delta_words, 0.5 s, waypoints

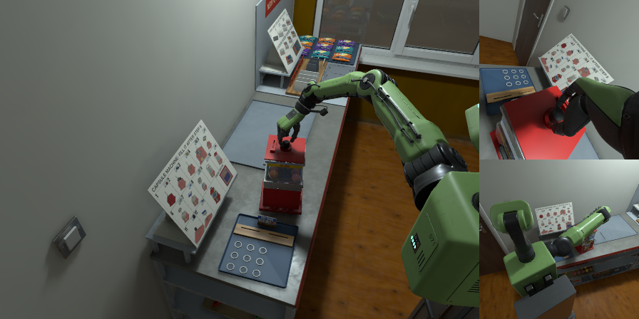R 174 872 1061, 0 100 0, -94 0 -34, 19, tips 10 24 124, 20 72 126, 7 44 70, -10 41 62. Base. Camera 1210, -1 67 74, 100 2 0

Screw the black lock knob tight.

R right 0 tipaway 0 close 19t494518499i507483498m500500500r500500500 B500500500
